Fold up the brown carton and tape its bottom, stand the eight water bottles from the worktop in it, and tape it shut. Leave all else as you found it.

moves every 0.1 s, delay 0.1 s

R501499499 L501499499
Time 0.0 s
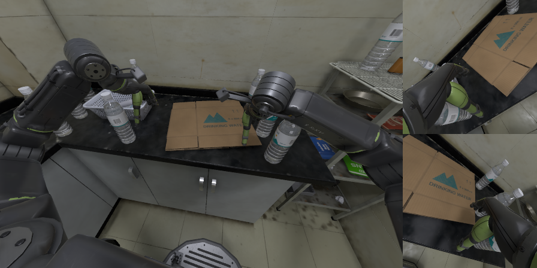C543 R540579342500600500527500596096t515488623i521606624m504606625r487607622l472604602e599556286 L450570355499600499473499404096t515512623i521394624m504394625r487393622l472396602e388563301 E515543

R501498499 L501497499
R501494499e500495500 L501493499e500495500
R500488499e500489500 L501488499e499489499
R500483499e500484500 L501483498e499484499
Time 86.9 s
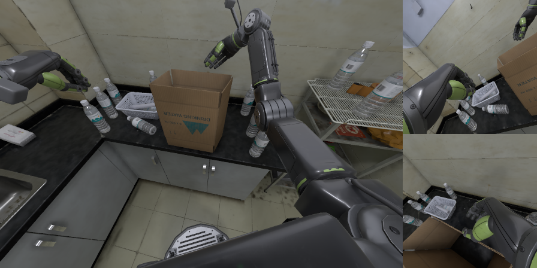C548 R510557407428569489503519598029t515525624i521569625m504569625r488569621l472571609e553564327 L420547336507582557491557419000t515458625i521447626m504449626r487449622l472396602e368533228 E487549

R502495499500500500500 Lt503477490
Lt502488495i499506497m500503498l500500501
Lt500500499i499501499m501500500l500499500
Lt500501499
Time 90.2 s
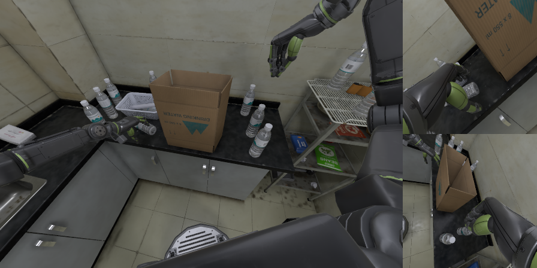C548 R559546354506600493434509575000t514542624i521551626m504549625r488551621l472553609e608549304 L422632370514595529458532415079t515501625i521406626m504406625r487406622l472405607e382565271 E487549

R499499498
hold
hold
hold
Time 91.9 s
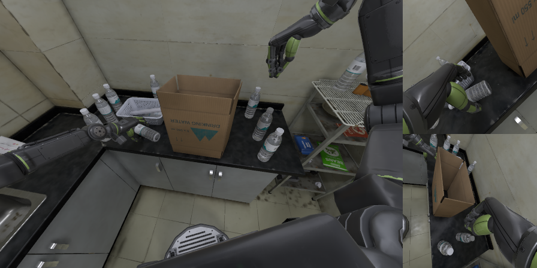C548 R558546355506600493435510575000t515541624i521551626m504549625r488551621l472553609e607549305 L421632370514595529458532415079t515501625i521406626m504406625r487406622l472405607e380565272 E487549

B530529487
B521519491
B509509496
hold
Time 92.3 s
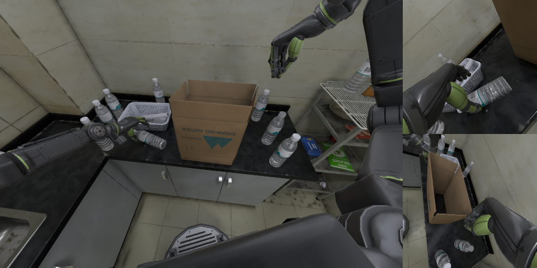C549 R560546353506600493435510575000t515541624i521551626m504549625r488551621l472553609e611549302 L422632370515595529457532416079t515501625i521406626m504406625r487406622l472405607e383565269 E487549

hold
Ri500497499
hold
hold
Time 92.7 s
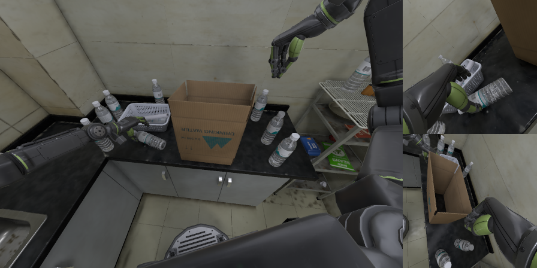C548 R559546354506600493435509575000t515541624i521551626m504549625r488551621l472553609e608550305 L421631371514595529457533416079t515501625i521406626m504406625r487406622l472405607e381565271 E487549

hold
hold
hold
hold
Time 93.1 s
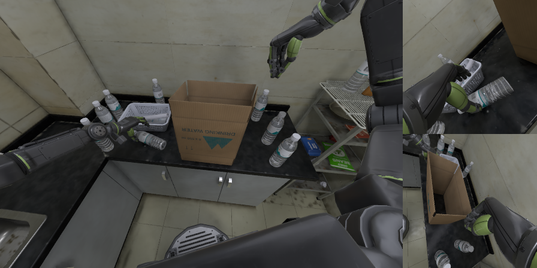C548 R559546354506600493435509575000t515541624i521551626m504549625r488551621l472553609e609549304 L422632370515595529457532416079t515501625i521406626m504406625r487406622l472405607e382565270 E487549

hold
E511497
E532492
E552487
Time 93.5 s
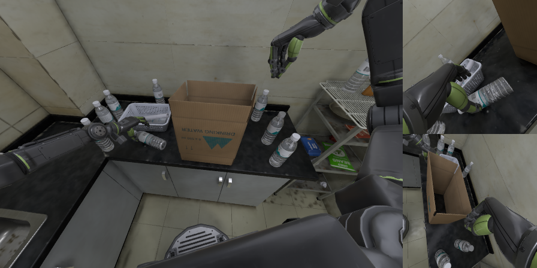C548 R562546353506600493436509576000t515541624i521551626m504549625r488551621l472553609e610550302 L424631372515595529455532417079t515501625i521406626m504406625r487406622l472405607e383566273 E488548

E555486
E538490
Ri500498499
hold
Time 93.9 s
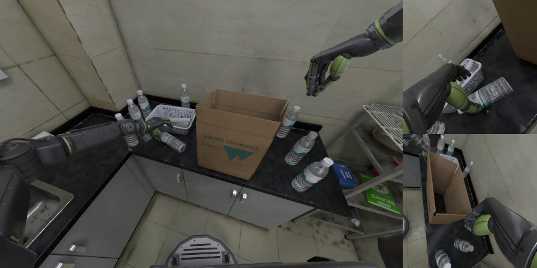C545 R585547337504600492453509588000t515541624i521551626m504549625r488551621l472553609e622551277 L454632384521595525440532427079t515501625i521406626m504406625r487406622l472405607e393566294 E499545

hold
hold
hold
hold
R499505499
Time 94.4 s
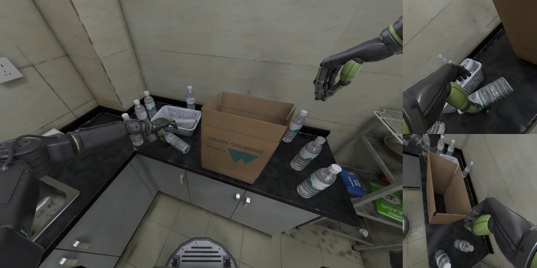C545 R586547336504600492454509588000t515542624i521551626m504549625r488551621l472553609e622551276 L456632384521595525439532428079t515501625i521406626m504406625r487406622l472405607e394566296 E500545

R498512499
R498520499
R498525499
R499522499
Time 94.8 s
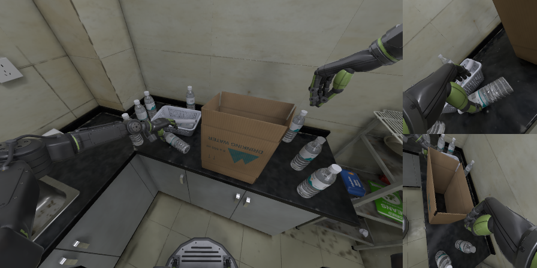C545 R585556336504600492454509588000t515542624i521551626m504549625r488551621l472553609e624554272 L456632384521595525439532428079t515501625i521406626m504406625r487406622l472405607e394566296 E500545

R499515499501499500500
R499507499i500497499
hold
R499499499
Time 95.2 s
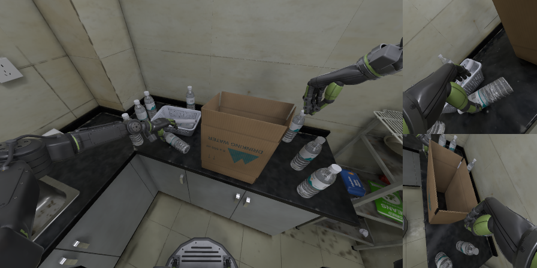C545 R585560337505600493453509588000t515542624i522551626m504549625r488551621l472553609e626556270 L456632384521595525439532428079t515501625i521406626m504406625r487406622l472405607e394567296 E500545

Rt501504499i499497499
hold
hold
L500499499
R499499499t500503499 L500500499
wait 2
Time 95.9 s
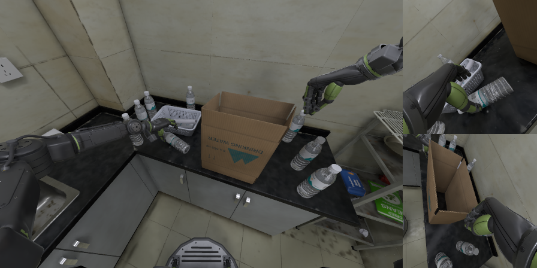C545 R585560337505600493453509588000t514542624i521552626m504549625r488551621l472553609e625556270 L456633384521595525439532428079t515501625i521406626m504406625r487406622l472405607e394567296 E500545

hold
L500503499
L501509501
L503516503
L504522505
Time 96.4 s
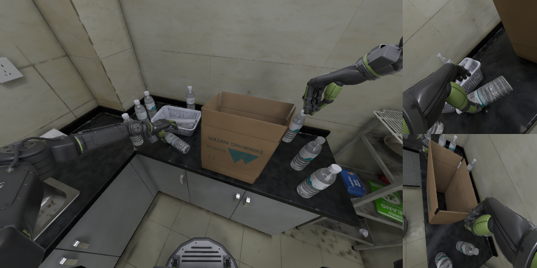C545 R585560337505600493453509588000t514542624i521552626m504549625r488551621l472553609e625556270 L457637385521595525438532428079t515501625i521406626m504406625r487406622l472405607e396571296 E500545

L504526505
L504526505
L504523505
L503520505501499500500
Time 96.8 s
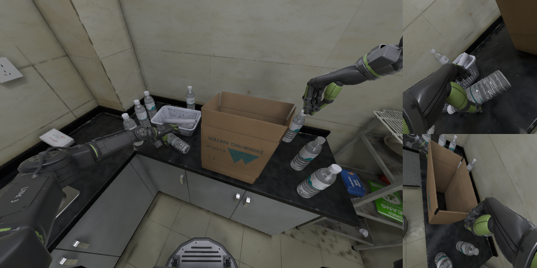C545 R585560337504600493453509588000t514542624i521552626m504549625r488551621l472553609e625556270 L459648388521595524438532428079t515501625i521406626m504406625r487406622l472405607e403582297 E500545

L503517504
L503514503
L503512503500500500500
L503511503
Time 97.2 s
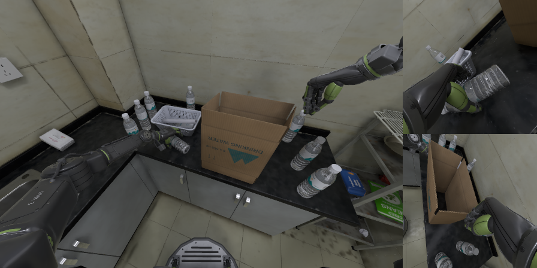C545 R585560337504600493453509588000t514542624i521552626m504549625r488551621l472553609e625556270 L460655390521595525439533428079t515501625i521406626m504406625r487406622l472405607e409589297 E500545

L502508502
L501505501
hold
hold
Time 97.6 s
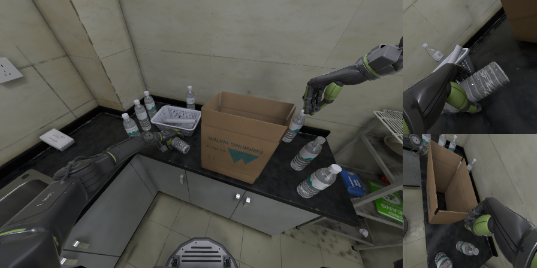C545 R585560337504600493453509588000t514542624i521552626m504549625r488551621l472553609e625556270 L461659391521595525439532428079t515501625i521406626m504406625r487406622l472405607e412592297 E500545

hold
L499499499
Ri500497499 Lt500496500i500504500m500505500r500504500l500504502
hold
Lt500496500i500504500m500505500r500504500l500504501
Lt500496500i500504500m500505500r500504500l500507501
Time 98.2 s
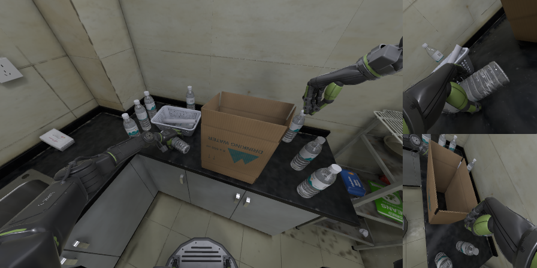C545 R585560337504600493453509588000t514542624i522551626m504549625r488551621l472553609e625556270 L461659391521595525439532428072t515497625i521410626m504411625r487410622l472409608e412592297 E500545

Lt500496500i500504500m500505500r500505500l500507501
Lt500496500i500504500m500505500r500505500l500506500
Lt500501500i500504500m500505500r500505500l500505500
Li500504500m500505500r500505500l500504500
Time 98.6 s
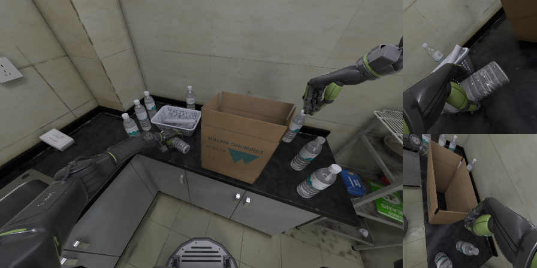C545 R585560337504600493453509588000t514542624i522551626m504549625r488551621l472553609e625556270 L461659391521595525439532428063t515494625i521415626m504417626r487415622l472417609e412592297 E500545

Li500504500m500505500r500505500l500505500
Li500505500m500505500r500505500l500505500
Li500505500m500500499r500505500l500505500
Li500505500m500499500r500499500l500505500
